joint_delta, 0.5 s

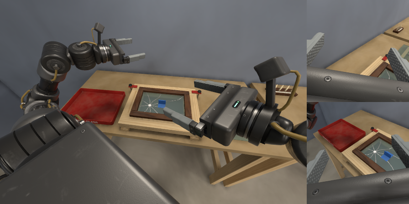R joints 107 17 -74 143 -42 -31 -52, 322 115 332, 18 94 -29, 98 -14 14, 110. L joints -3 65 49 138 -56 -11 -90, 475 431 328, 95 -32 -7, -32 -92 -21, 110. Torso joints 688. Base. Head 38 46. Camera 114 50 525, 55 43 -72, 62 -79 0

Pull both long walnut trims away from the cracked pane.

R500501500501500500500500 L500501499501500499501500 B500500663
